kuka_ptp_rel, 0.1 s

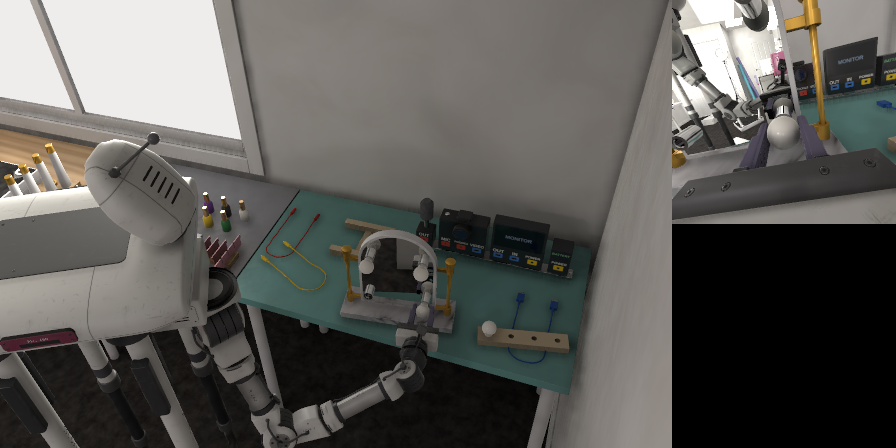R joints 63 21 -68 101 -80 59 -70, 768 144 84, 39 92 1, 92 -39 1, 38. Torso joints 612. Base. Camera 482 -970 1415, 4 75 -66, 99 -12 -8

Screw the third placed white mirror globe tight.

PTP_REL {A1 0.38, A2 0.45, A3 -0.63, A4 0.02, A5 0.22, A6 -0.38, A7 12.58}
GRIP(34.1)
